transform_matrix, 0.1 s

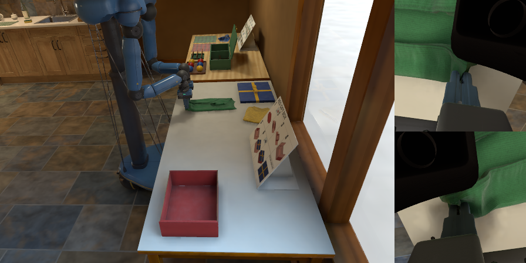R 313 -67 38, 5 0 -100, 100 0 5, 3. L 313 56 38, 4 0 -100, -100 0 -4, 4. Base. Camera 527 -1739 974, -8 82 -56, 100 5 -6
right matrix: -0.003 0.999 0.048 0.313 1.000 0.003 -0.001 -0.067 -0.001 0.048 -0.999 0.038; gripper: 0.003
left matrix: 0.002 -0.999 0.045 0.313 -1.000 -0.002 -0.003 0.056 0.003 -0.044 -0.999 0.038; gripper: 0.004
base: 0.000 0.000 0.000

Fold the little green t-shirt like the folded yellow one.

right matrix: -0.003 0.998 0.058 0.326 1.000 0.003 0.000 -0.067 0.000 0.058 -0.998 0.051; gripper: 0.004
left matrix: 0.002 -0.998 0.055 0.326 -1.000 -0.002 0.000 0.057 0.000 -0.055 -0.998 0.051; gripper: 0.000
